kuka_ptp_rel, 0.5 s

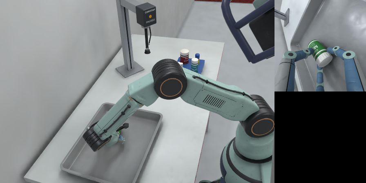R joints -18 42 84 -51 70 -45, 531 -5 40, 3 -72 -69, -3 69 -72, 42, tips 0 -28 145, 26 14 146, -26 14 146. Torso joints 235. Camera 176 775 950, 22 -75 -63, -97 -21 -8

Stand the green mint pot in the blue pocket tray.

PTP_REL {A1 -0.17, A2 -3.29, A3 -0.18, A4 0.96, A5 2.34, A6 -2.73}
GRIP(23.7)
SET_thumb({thumb_x 0.0, thumb_y 2.6, thumb_z -1.2})
SET_index({index_x -8.0, index_y -1.5, index_z -4.4})
SET_middle({middle_x 7.5, middle_y -2.3, middle_z -4.5})
